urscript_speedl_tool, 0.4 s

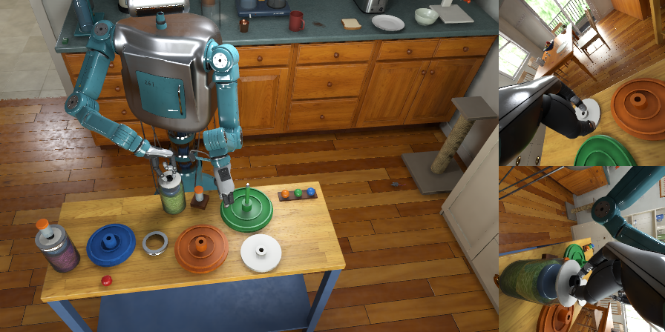R -259 1089 916, 26 86 -44, 87 0 50, 9, tips 14 29 125, 15 62 126, 6 44 65. L -52 1070 794, 0 100 0, -42 0 91, 13, tips 16 -27 124, 16 -66 126, 7 -44 75. Base. Camera 1272, 2 75 67, 100 -3 0

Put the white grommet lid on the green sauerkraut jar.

speedl(in_tool([0.000, -0.001, -0.003, 0.00, 0.00, 0.00]), a=5) # right
rq_move(213) # right
set_thumb([-0.002, -0.036, 0.005]) # right
set_index([-0.003, 0.037, 0.006]) # right
set_middle([0.000, 0.000, 0.000]) # right
speedl(in_tool([0.000, 0.000, 0.000, 0.00, 0.00, 0.00]), a=5) # left
rq_move(221) # left
set_thumb([0.000, 0.000, 0.000]) # left
set_index([0.000, 0.000, 0.000]) # left
set_middle([0.000, 0.000, 0.000]) # left
set_base([0.000, 0.000, 0.000])
